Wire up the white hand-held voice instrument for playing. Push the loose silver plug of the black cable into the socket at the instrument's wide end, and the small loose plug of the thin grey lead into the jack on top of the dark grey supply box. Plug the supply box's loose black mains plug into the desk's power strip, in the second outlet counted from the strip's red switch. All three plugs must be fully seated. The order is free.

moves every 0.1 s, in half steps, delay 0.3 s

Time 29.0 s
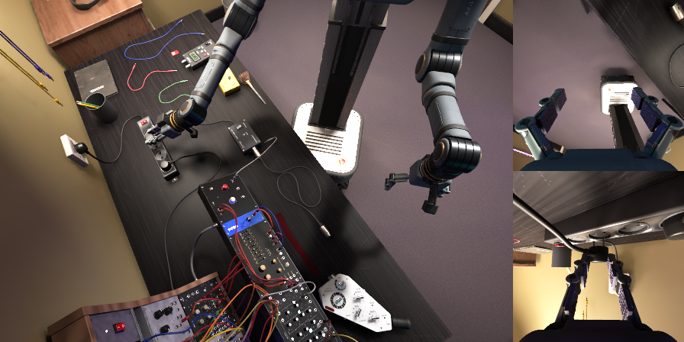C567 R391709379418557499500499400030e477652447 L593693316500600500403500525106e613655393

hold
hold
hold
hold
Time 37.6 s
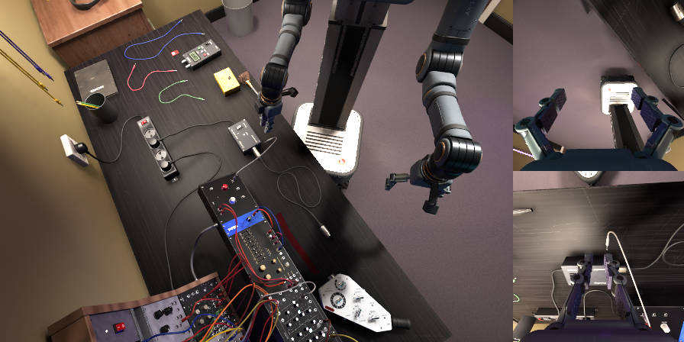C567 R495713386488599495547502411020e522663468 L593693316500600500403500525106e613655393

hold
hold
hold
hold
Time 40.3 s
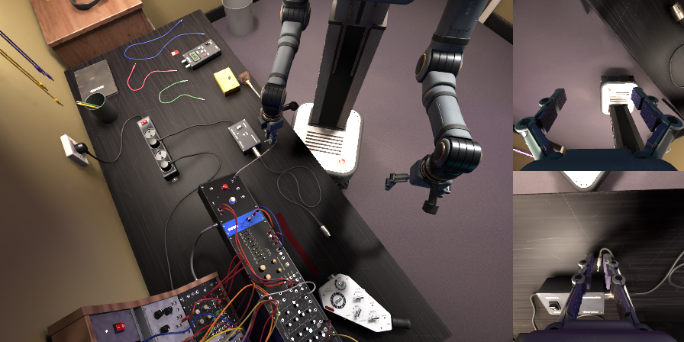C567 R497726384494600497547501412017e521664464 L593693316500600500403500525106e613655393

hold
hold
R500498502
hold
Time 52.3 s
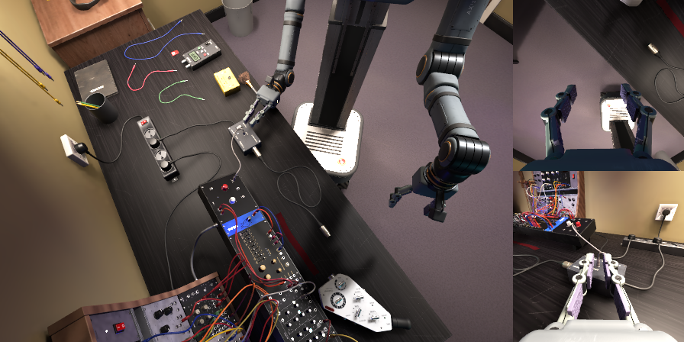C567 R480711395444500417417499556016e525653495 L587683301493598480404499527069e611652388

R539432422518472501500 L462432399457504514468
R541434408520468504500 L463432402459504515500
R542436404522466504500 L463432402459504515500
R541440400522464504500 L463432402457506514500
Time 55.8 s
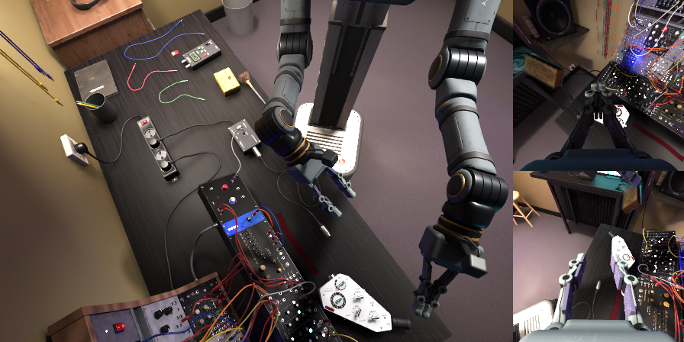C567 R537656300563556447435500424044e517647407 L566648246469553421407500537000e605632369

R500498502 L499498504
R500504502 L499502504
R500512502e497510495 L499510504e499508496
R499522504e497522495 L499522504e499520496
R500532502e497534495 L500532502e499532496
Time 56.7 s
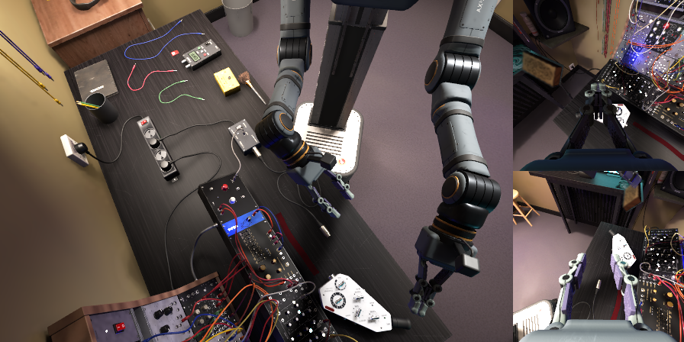C567 R537661300563556447435500424044e517651407 L566653246469553421407500537000e605636369

R502550502e496546497 L499548504e498544498
R500546502e497544495 L499546504e499544496
R499546504e497546495 L500546502e499542496
R499548504e497546495 L502548502e501544496
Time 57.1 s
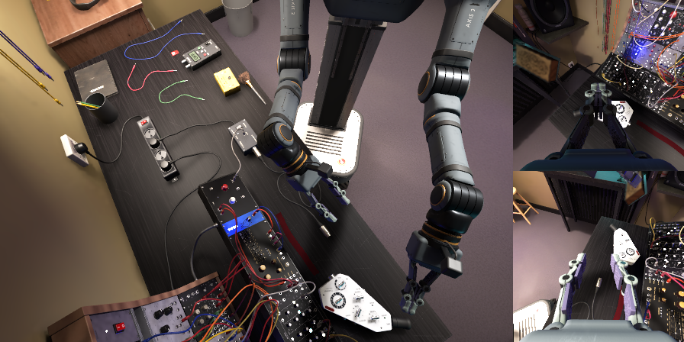C567 R537672300563556447436500424044e517660407 L566664246469553421407500537000e605646369

R500546502e497546495 L502544502e501544496
R500546502e497546495 L501546504e500546498
R500546502e497546495 L499548504e498544498
R499546504e497546495 L499546504e499544496
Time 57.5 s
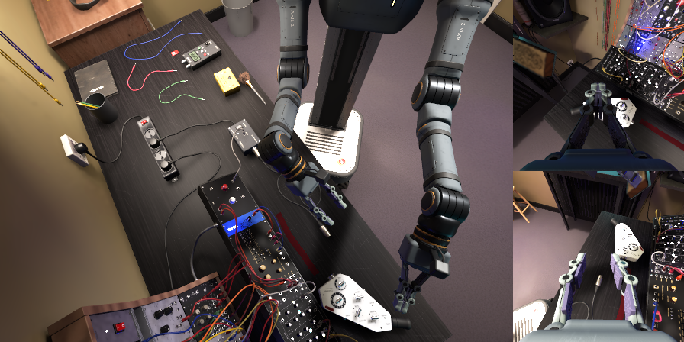C567 R537681300563556447436500424044e517669407 L566673246469553421407500537000e605655369

R500546502e497546495 L500546502e499544496
R502548502e499548496 L500546502e499546496
R502548502e499548496 L500548502e501546496
R502548502e498548498 L501546504e500546498
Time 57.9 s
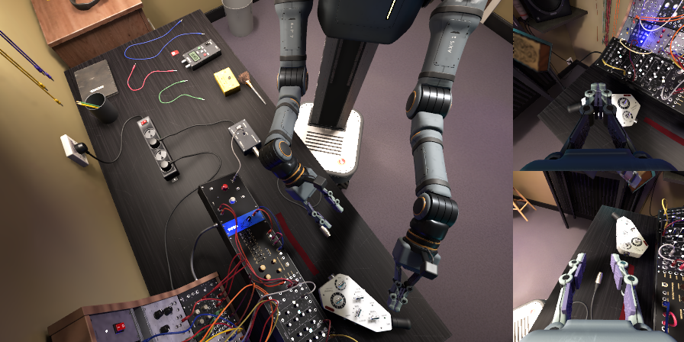C567 R537690300563556447436500424044e517679407 L566682246469553421407500537000e605664369

R500546502e496546497 L501546504e500544498
R500546502e497544495 L501544504e500544498
R500546502e496546497 L500546502e499542496
R500546502e497546495 L500546502e499544496
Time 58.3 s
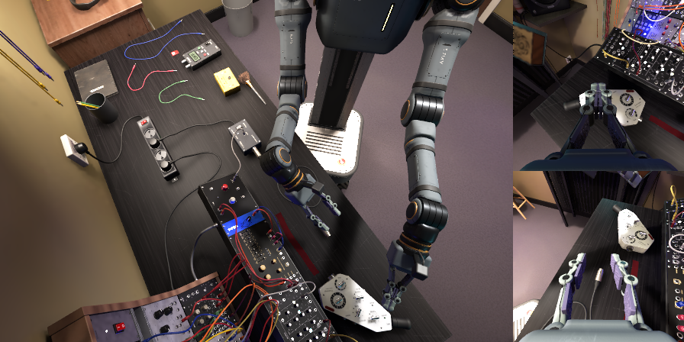C567 R537699300563556447435500424044e517688407 L566692246469553421407500537000e605673369

R500548502e496548497 L500548502e499546496
R499548504e496548497 L500548502e500546498
R499546504e498546498 L499546504e500546498
R502538502e499544496 L499538504e499542496
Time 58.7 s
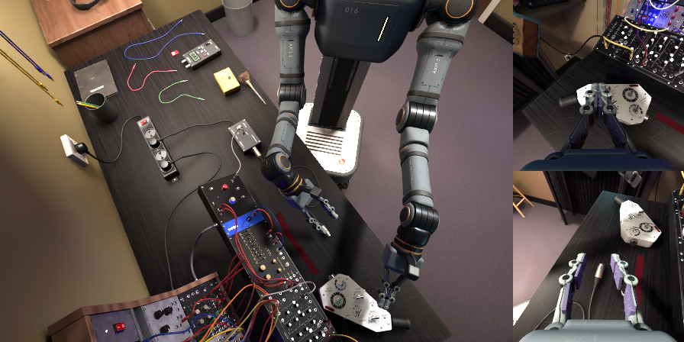C567 R537708300563556447436500424044e517697407 L566701246469553421407500537000e605682369

R502528502e497538493 L501528504e499536496
R502516502e497524493 L502516502e499522496
R500506502
L500498502
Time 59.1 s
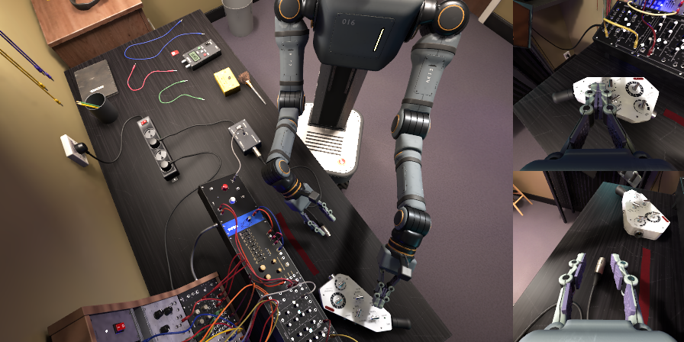C567 R537717300563556447435500424044e517706407 L566709247469553421407500537000e605692369

hold
hold
hold
hold
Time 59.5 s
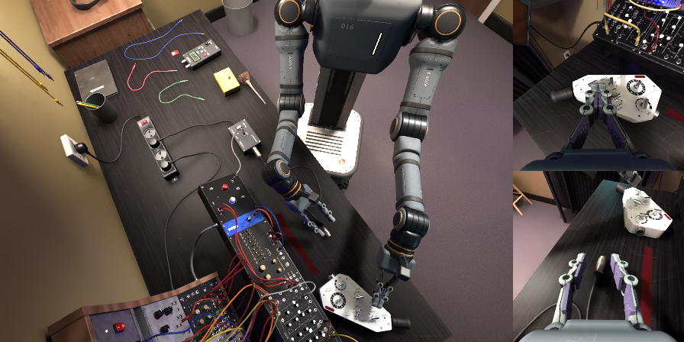C567 R537718300563556447435500424044e517710407 L566711246469553421407500537000e605695369

hold
R500504502
R500512500
R500522498
R501526496
R498528498
R498524500
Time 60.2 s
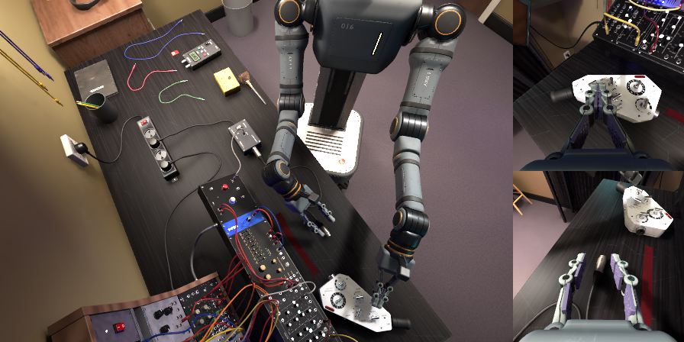C567 R537719300563556447436500424044e517710407 L566711246469553421407500537000e605695369

R500518502
R500510502
hold
R500500502
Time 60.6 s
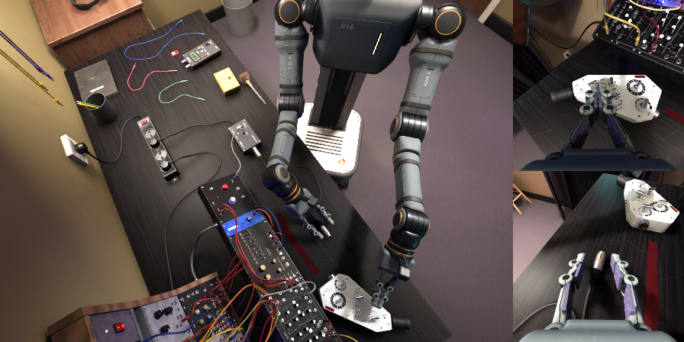C567 R537724299563556447436500424044e516710407 L566711246469553421407500537000e605695369

hold
R501500504498498500460
R502498502498498500460
R500498502500500500460
R500498502500500500460
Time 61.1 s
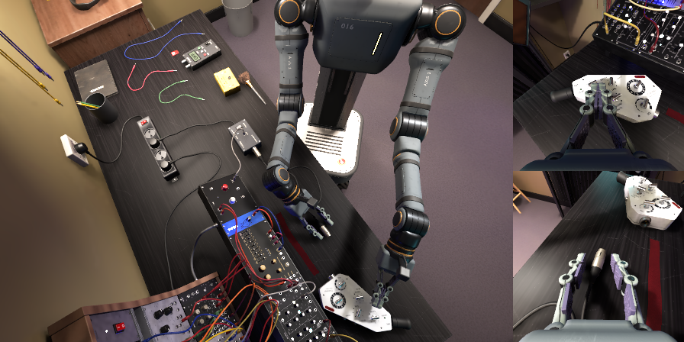C567 R537726299563556447436500424044e516710408 L566711246469553421407500537000e605695369

R500498502500500500466
hold
hold
hold
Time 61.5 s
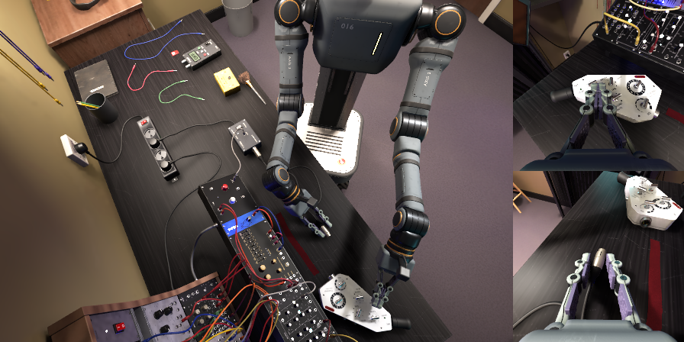C567 R537726299564556447436500423022e516710408 L566711246469553421407500537000e605695369

hold
hold
R498494498500502500500
R498490491500504502500
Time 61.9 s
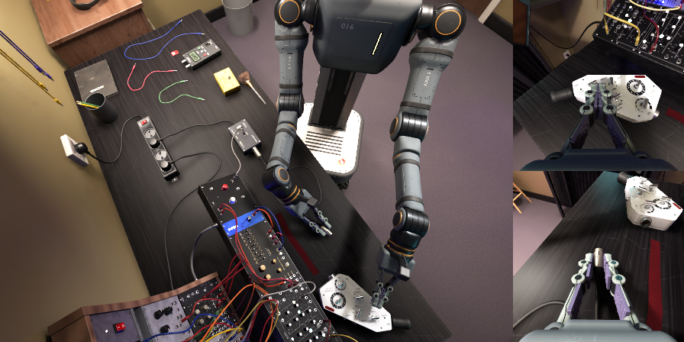C567 R537726299564556447436500423017e516710408 L566711246469553421407500537000e605695369

R492486468500510502500
R486484445499518504500
R479488417497526504500
R475492404497532506500
R480494411497530506500
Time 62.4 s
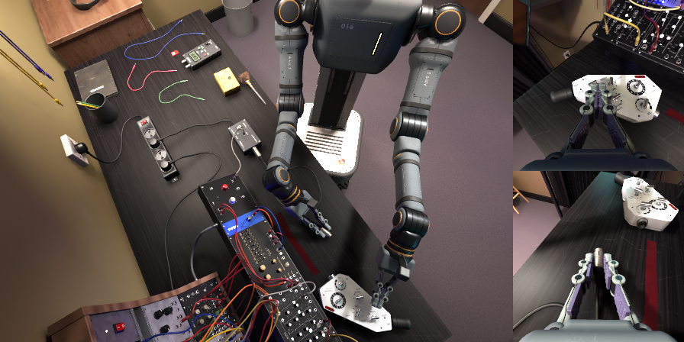C567 R536725296562556445434500425017e516709406 L566711246469553421407500537000e605695369

R488494431497522506500
R500496455497514504500
R507498473
R509498485
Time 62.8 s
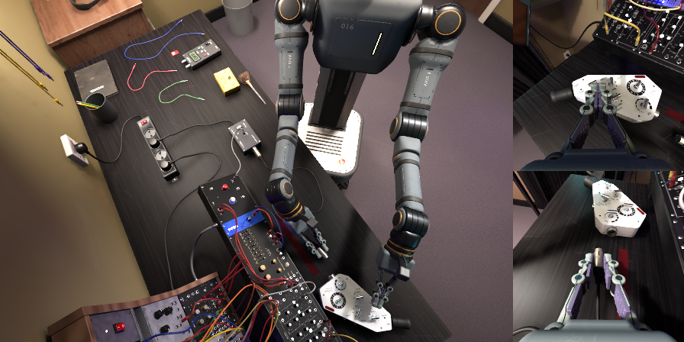C567 R532724280551557436423498437017e515700397 L566711246469553421407500537000e605695369

R507498493
hold
R502498500
hold
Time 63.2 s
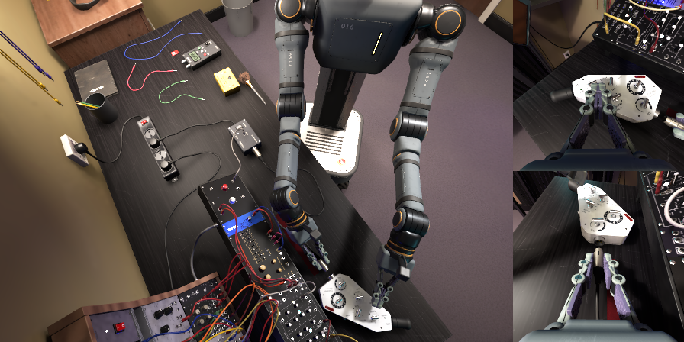C567 R533724273546557432419496442017e516694393 L566711246469553421407500537000e605695369

hold
R499496504
hold
hold
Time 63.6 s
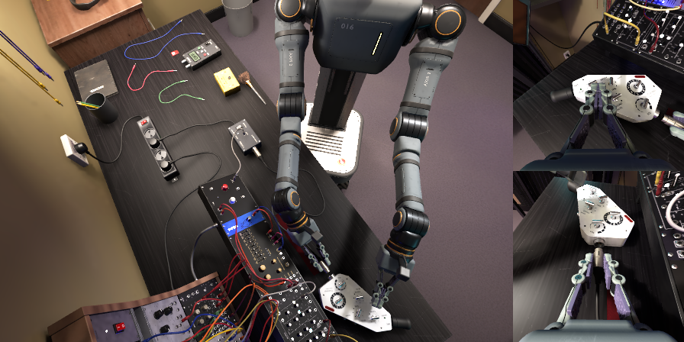C567 R533724272546557432419496442017e516693392 L566711246469553421407500537000e605695369

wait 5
R502498502 L500506502
R502498500 L498516502498500500500
R504496499500500502500 L496528499
R505496497 L496534501
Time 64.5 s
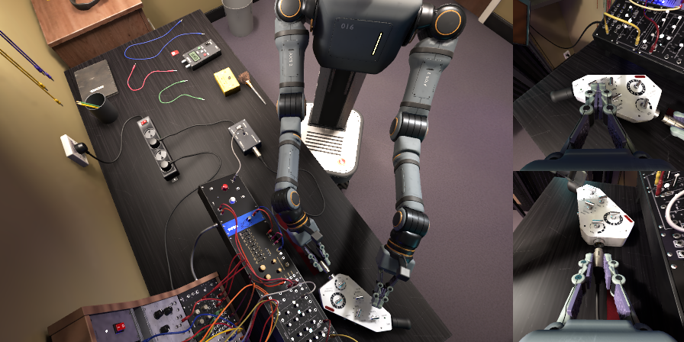C567 R533724272546557432419496442017e516693392 L566711246469553421407500537000e605695369

R505496497 L498534502
R505496497 L499528504
L501524504
L502520502
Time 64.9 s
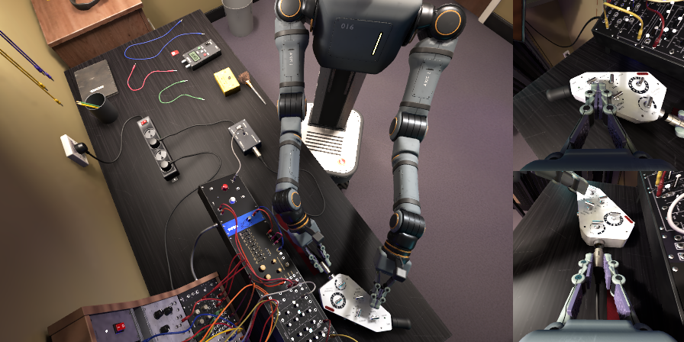C567 R534724271545558432419495442017e516692392 L566715246469553421407500537000e605695369

L501526504
L502530502
hold
hold
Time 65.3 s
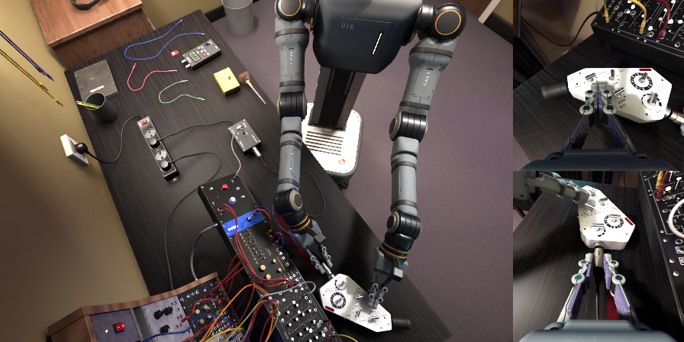C567 R534724271545558432419495442017e516691391 L566719246469551420407500537000e605696370

hold
hold
hold
R499502496
R499504496
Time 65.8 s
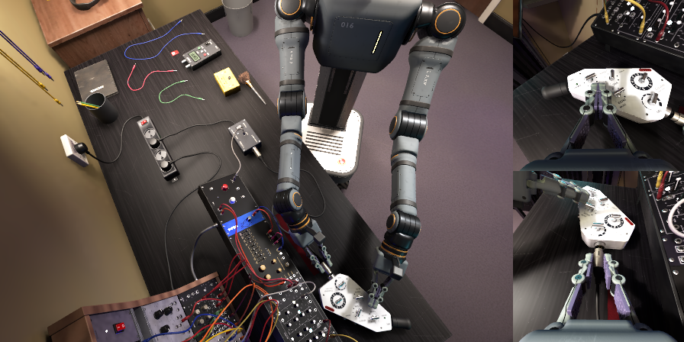C567 R534724271545557432419495442017e516690391 L566719246468550419407500537000e605696370

hold
hold
hold
hold
hold
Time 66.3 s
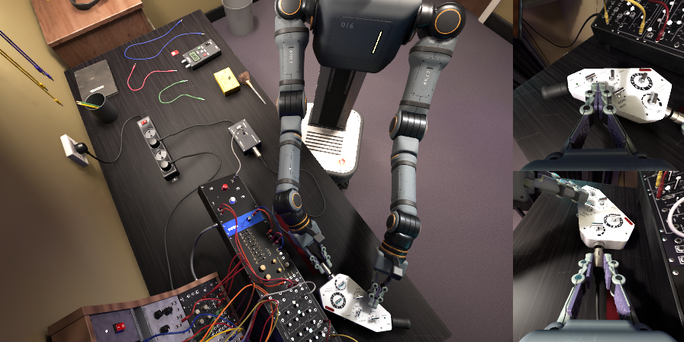C567 R534724271545557432419495442017e515690390 L566719246468550419407500537000e605696370

R503500496
R503502494
R505502493
R505502495
R503500494
R503500494
R505500493
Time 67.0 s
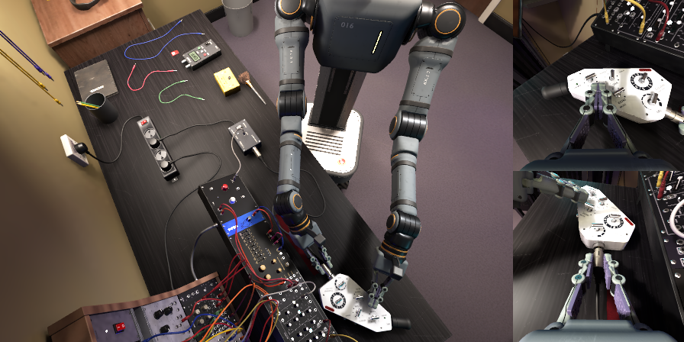C567 R535724270545557432419495442017e515688389 L566719246468550419407500537000e605696370

R505500493500502500500
hold
R505500495 L500530502
hold
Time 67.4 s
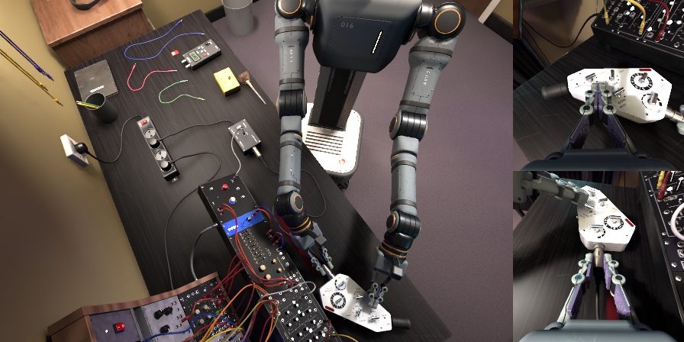C567 R535724269545558432419495442017e515687389 L566719246468550419407500537000e605696370

hold
R507500495 L497538504
R509500494 L495544505
R512500492 L493550507
R514500490 L493552507
R519500487 L491552506
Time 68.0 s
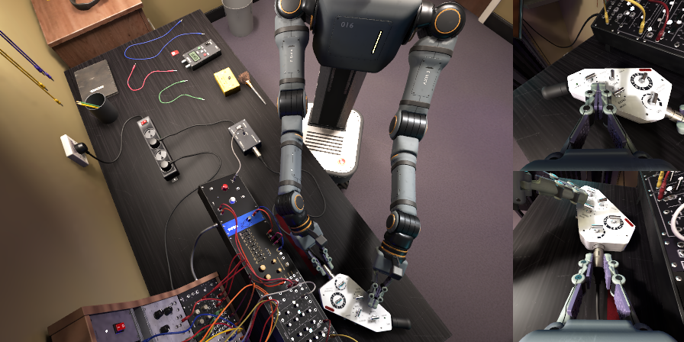C567 R535724269544558432418495442017e516687389 L566719246469549419407501537000e605696370

R521500486 L490552508
R523500484 L488552508
R524502482
L488552508514504501500
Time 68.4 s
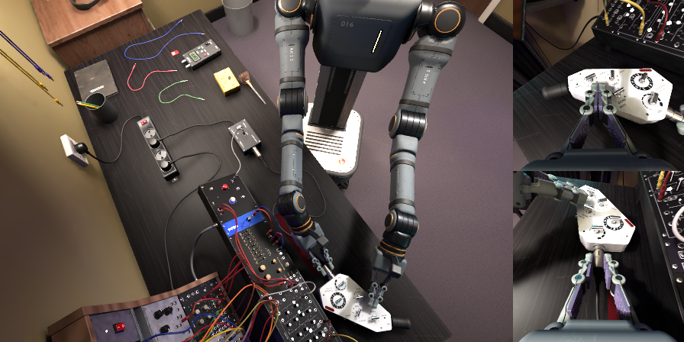C567 R535724269543559432418494443017e516685388 L565719246469548418407502536000e605696370

R518500489
R514500492 L491548506
R507500495 L495544505
R500500498 L500536502
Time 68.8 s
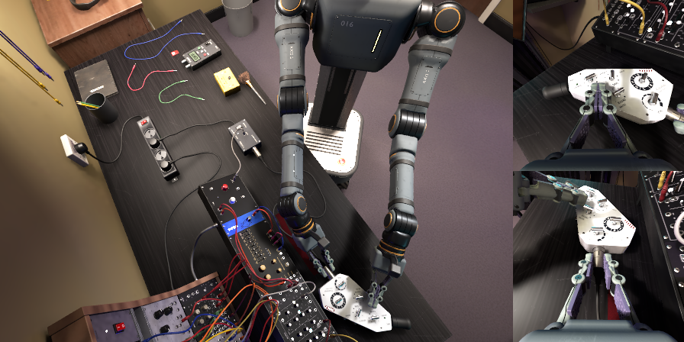C567 R536724268543559432418495443017e516682386 L565719246470547417407502536000e605696370

R496500499 L504530501
R496500499
L504530501
hold
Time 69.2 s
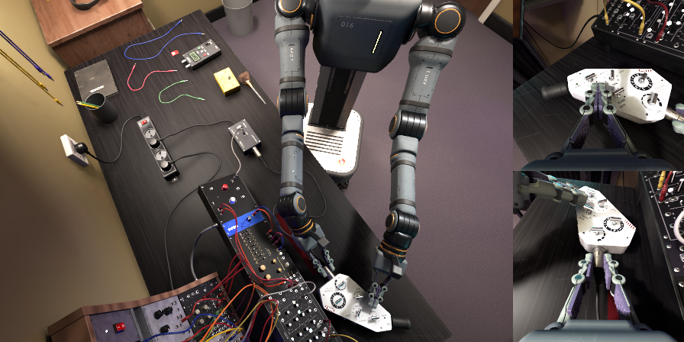C567 R536724268544558432418495443017e516684387 L565719246468549419407500537000e605696370

hold
R500500500500500500500
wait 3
R500502500500500500519
hold
hold
R500502500
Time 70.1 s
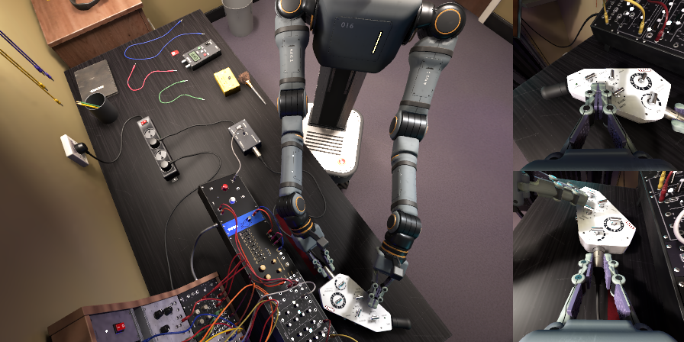C567 R536724268545558432418495442017e516685388 L565719246468550420407500537000e605696370

hold
hold
hold
hold
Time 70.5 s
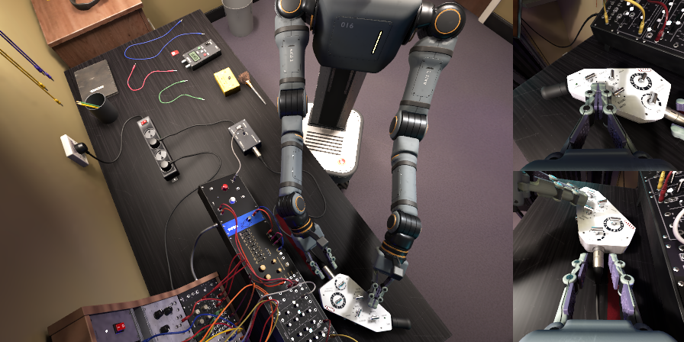C567 R536724268545558432418495442036e516685388 L565719246468550420407500537000e605696370

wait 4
R498492502 L504522501
R495478503 L504512503
R492456509 L502494502
R489436516 L503474505
R484416530 L507452516
R478402541 L515436531
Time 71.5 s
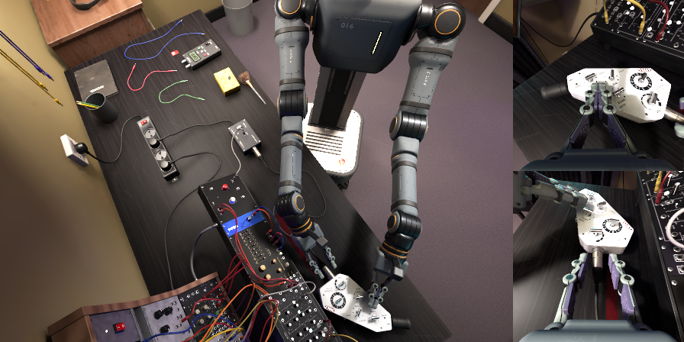C567 R535722269545558432418495442036e516686388 L565719246468551420407500537000e605696370

R473398548 L525438551
R471404546 L537444566
R477424536 L541450573
R485446526 L541454573
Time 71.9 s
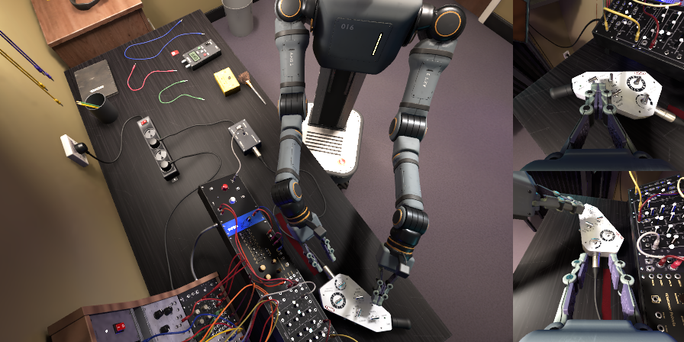C567 R532707274544558432418495443036e516692391 L567711249468553421407500537000e606698371

R493472515 L532462559
L523472541
L512486521
hold
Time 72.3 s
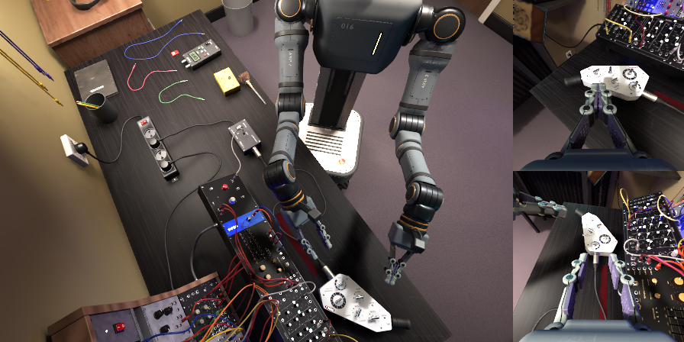C567 R528694280544558432418495443036e515693392 L575702262468552421407500537000e610706378

R500498502
hold
hold
hold
hold
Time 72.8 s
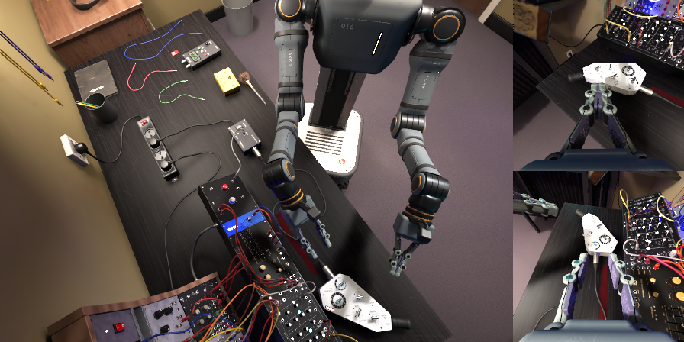C567 R528693280545558432418495442036e514693392 L577700265468553421407500537000e612709380

R499496506
R499494506
hold
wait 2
L500498502500500500540
